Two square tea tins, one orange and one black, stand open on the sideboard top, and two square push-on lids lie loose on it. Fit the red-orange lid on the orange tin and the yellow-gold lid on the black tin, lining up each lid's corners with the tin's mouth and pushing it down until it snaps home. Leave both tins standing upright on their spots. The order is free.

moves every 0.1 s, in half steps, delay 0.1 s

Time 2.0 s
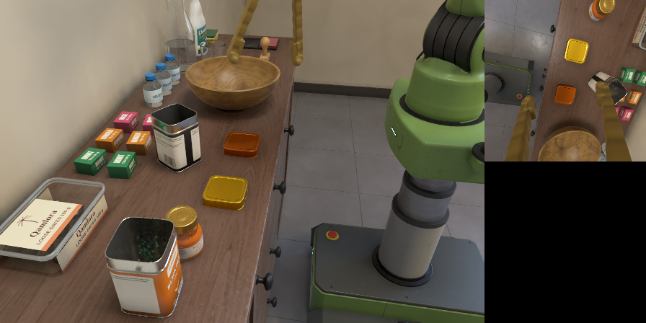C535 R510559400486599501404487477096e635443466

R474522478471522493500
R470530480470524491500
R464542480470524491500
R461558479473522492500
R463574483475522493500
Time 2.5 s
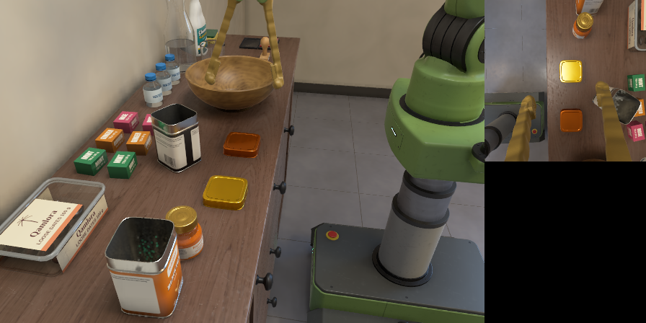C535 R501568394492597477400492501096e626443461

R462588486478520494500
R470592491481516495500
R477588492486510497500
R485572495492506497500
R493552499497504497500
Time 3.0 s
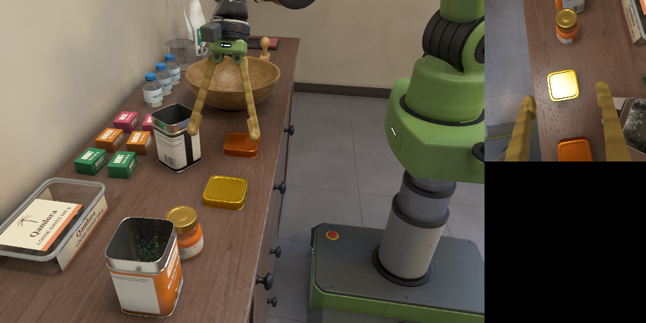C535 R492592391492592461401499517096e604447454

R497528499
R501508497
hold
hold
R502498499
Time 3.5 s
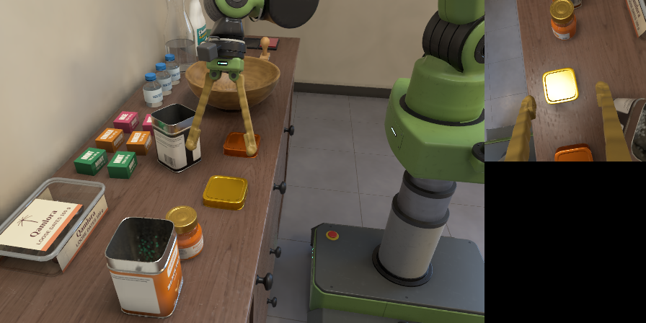C535 R491598391493591460402500518096e597449452

hold
hold
R504496498
hold
hold
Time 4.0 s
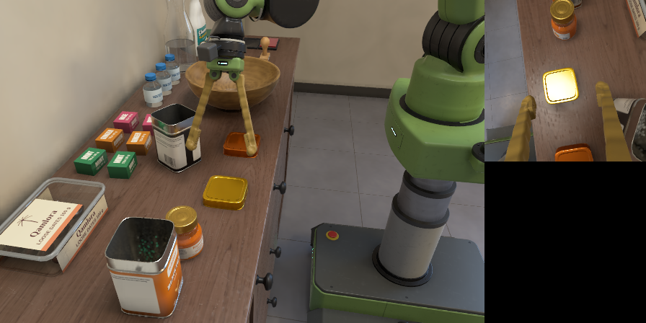C535 R491598391493591460402500518096e597449452

hold
R504512494
R506528484
R507546475
R508556473
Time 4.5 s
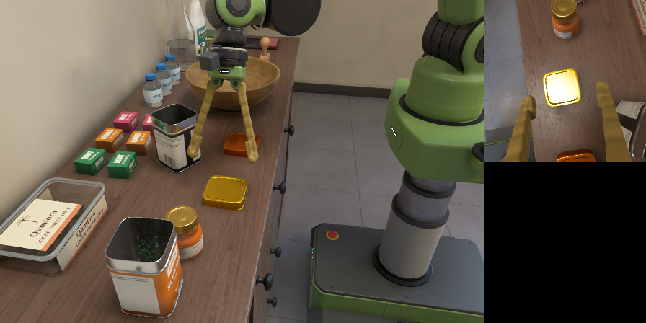C535 R492602389493591460402500518096e595450450

R506556478
R504546483500500500500
R502534488
R501526491
R502514495
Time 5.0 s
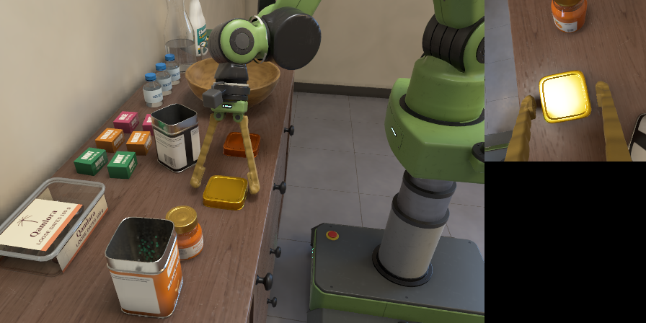C535 R493615384493591460402500518096e584455444

hold
hold
hold
R502498499500500500460
R502498499500500500460
R502498499500500500460
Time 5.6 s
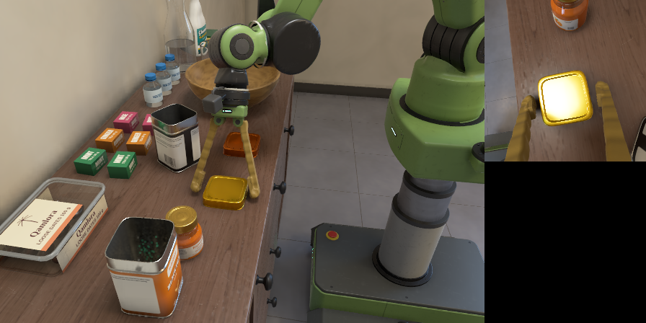C535 R493617383493591460402500518094e582456443

R502496499500500500460
R502498499500500500460
R502498499500500500490
R502498499500500500490
R502498499500500500490
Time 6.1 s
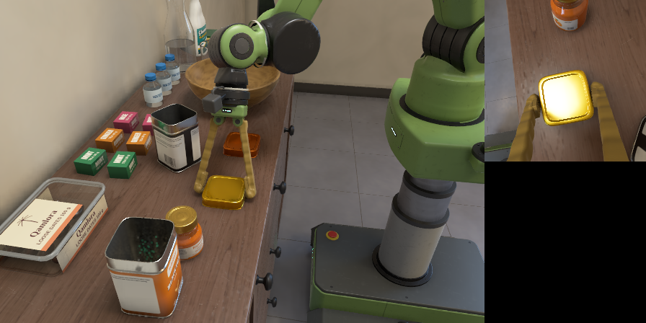C535 R493616384493591460402500518082e582456443

R500496500
R498480505501502502500
R495462509499504503500
R492438512498512505500
R485422517497520508500
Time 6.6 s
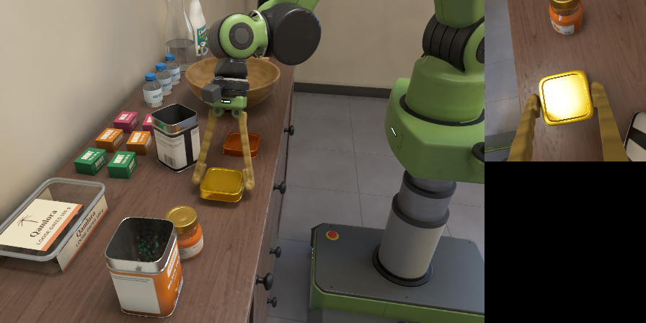C535 R492613385492591460402500519082e585455445

R483410522495526509500
R477406527494530511500
R469410535495532513500
R461420547495532513500
R449440560495534513500
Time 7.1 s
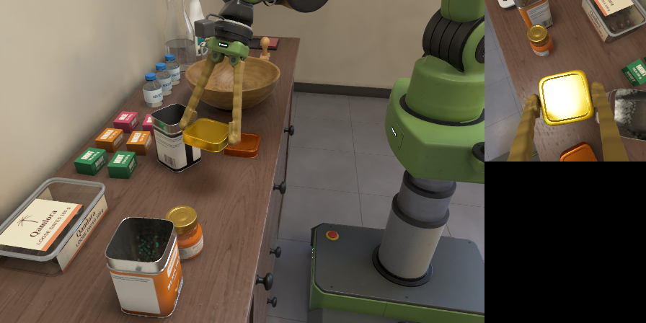C535 R485587393473588461411493545081e606447455

R442460569495532513500
R442478569496530512500
R448494563498526510500
R462502548499518507500
R474504532500510504500
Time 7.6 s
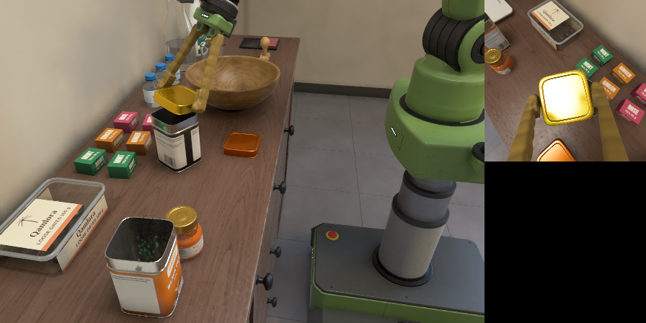C535 R471580409457583466425488565081e611445459

R489502515
hold
hold
hold
R506510498498500501500
R507524495
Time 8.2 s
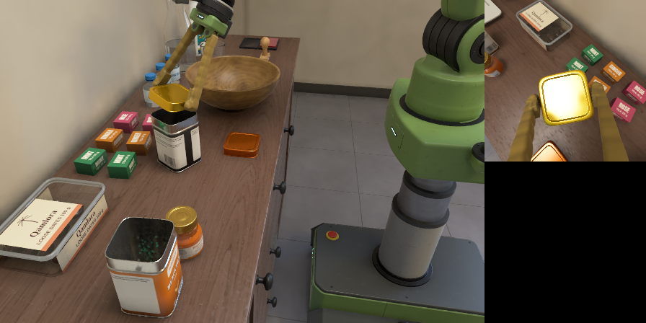C535 R468581413454582468428487569081e609446459

R505526496
R502520499
R500512504
R493504505
R491500499
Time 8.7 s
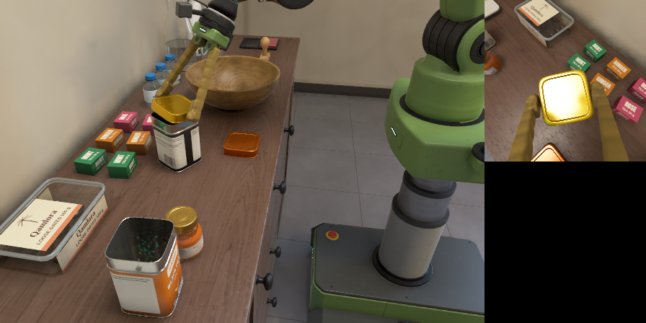C535 R468587413453582467428487569081e605447458

R493500494501500497500
R495504493501500493500
R498508494501500487500
R499510498503500481500
R501512497502500480500
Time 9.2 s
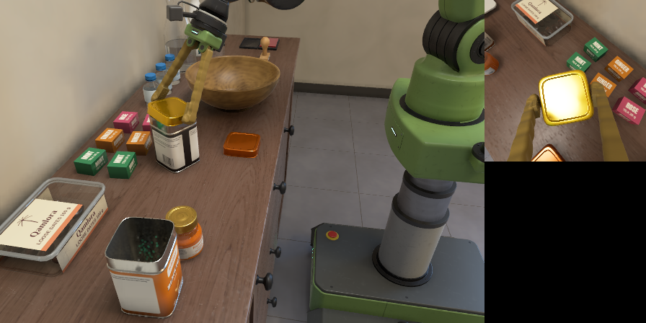C535 R466589413458585467428491569082e601448457

R502510499503500481500
R502508499502500484500
R501512497502500490500
R501516497
R500522496500500500500
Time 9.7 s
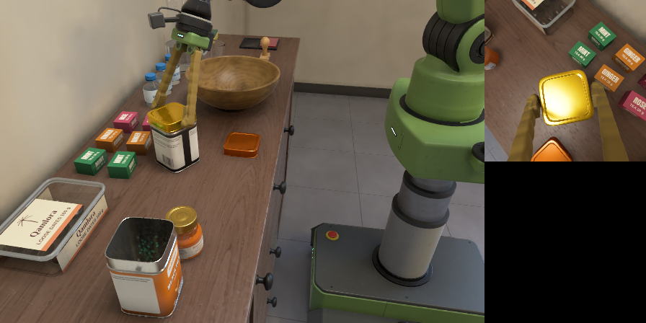C535 R466592413472591470427500569082e595449456

R498526494
hold
R498520494498500501490
R500508496498500501490
R501498497499500503490
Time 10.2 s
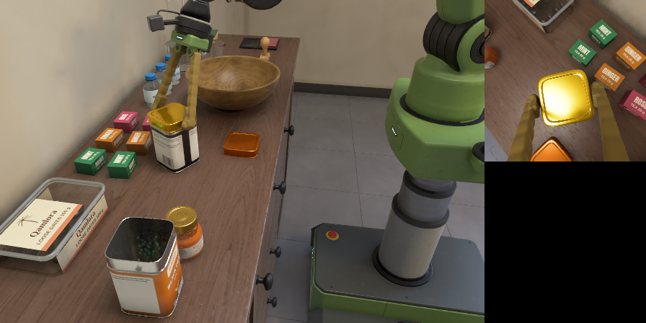C535 R466593413472591470427500568083e594450456

R501488497
R502482499
R502486499500500500500
R502492499500500500490
R502494499500500500490
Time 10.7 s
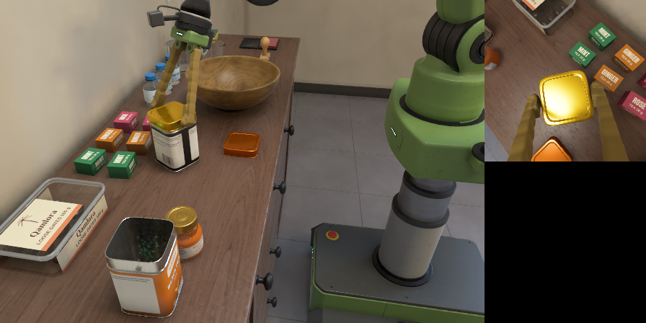C535 R466591413472591470427500568081e596449456

R504496498500500500490
hold
R502496499
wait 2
R503500501
R503504501
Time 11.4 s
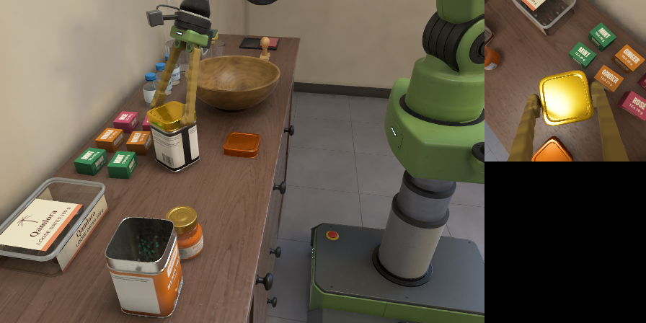C535 R466591412472591470427500568081e596449456

R502504499
hold
hold
hold
R502498499500500500515
hold
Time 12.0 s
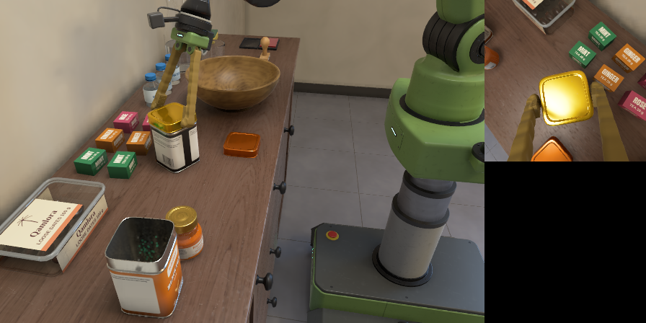C535 R466592413472591470427500568081e595449456

hold
hold
hold
hold
R504488500
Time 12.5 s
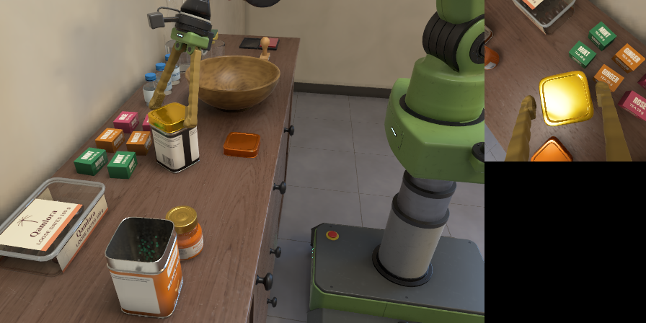C535 R466592413472591470427500568096e595449456

R508468503
R517454510500508500500
R530448514500520500500
R546458516500528500500
R557478517501534502500
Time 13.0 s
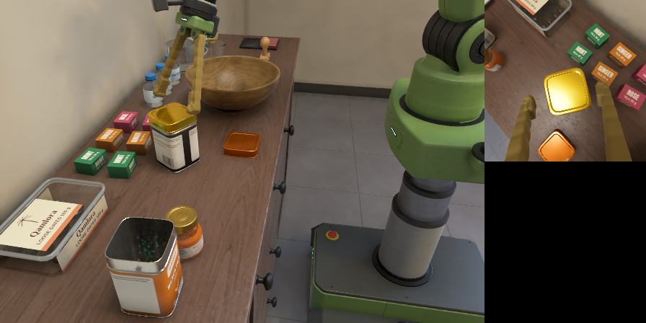C535 R469583415470591472432500573096e604447458

R562496518501538502500
R563504517500538500500
R563510515500538500500
R561518516500538500500
R558524515500536500500
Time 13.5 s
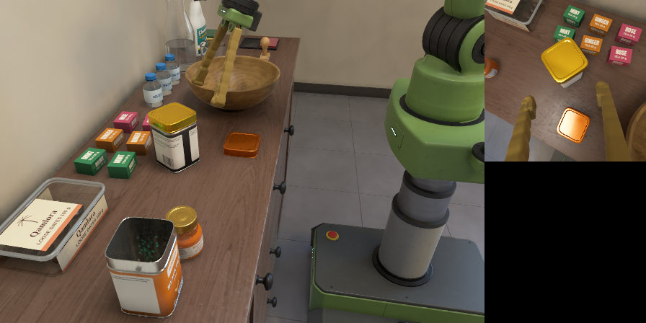C535 R485582419462591484461500592096e622444462

R554528516500536500500
R554534515501538497500
R553538513501538497500
R546540511500536500500
R541538511500534500500
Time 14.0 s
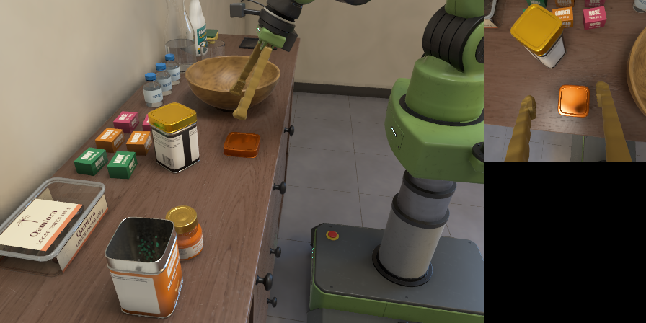C535 R498590423458591496491500600096e626443462

R534530508501528497500
R526522504501520497500
R517512504499512498500
hold
hold
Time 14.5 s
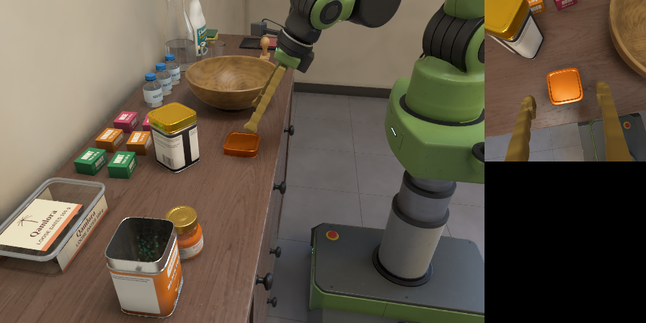C535 R507599426459591507518500598096e623444460

R502498499
hold
R499506498
R493518499
R482534499
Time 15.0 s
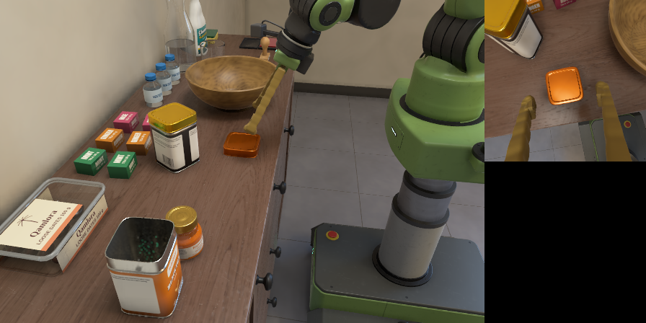C535 R507601426459591507518500598096e622444459

R477546501
R478550500
R485546500
R489536500
R494526500
